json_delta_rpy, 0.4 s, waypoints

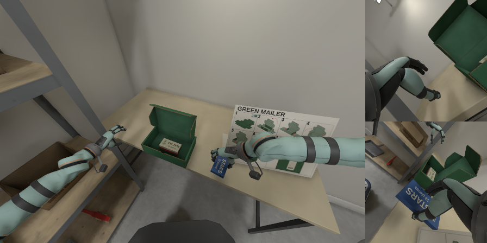R 368 -181 124, -1 -1 -100, 55 83 -1, 50, tips 13 5 105, 18 67 106, 3 68 105. L 514 273 141, 64 -30 -71, -64 30 -70, 60, tips 13 -3 104, 18 -76 105, 3 -76 106. Base. Head -3 39. Camera 131 -4 614, 71 -4 -71, -5 -100 1

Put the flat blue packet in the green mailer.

{"right": {"position": {"x": 15.9, "y": 49.1, "z": -1.1}, "rotation": {"roll": 0.3, "pitch": -0.6, "yaw": -25.3}, "grip": 0.44, "thumb": {"thumb_x": 0.6, "thumb_y": 10.7, "thumb_z": -0.1}, "index": {"index_x": -0.2, "index_y": -6.9, "index_z": -0.5}, "middle": {"middle_x": 0.1, "middle_y": -3.7, "middle_z": -0.5}}, "left": {"position": {"x": 0.0, "y": 0.0, "z": 0.1}, "grip": 0.75, "thumb": {"thumb_x": 0.2, "thumb_y": 0.2, "thumb_z": 0.0}, "index": {"index_x": -0.1, "index_y": -0.2, "index_z": 0.1}, "middle": {"middle_x": 0.0, "middle_y": -0.1, "middle_z": 0.0}}, "base": {"forward": 0.1, "left": 0.0, "turn_left": 0.0}}
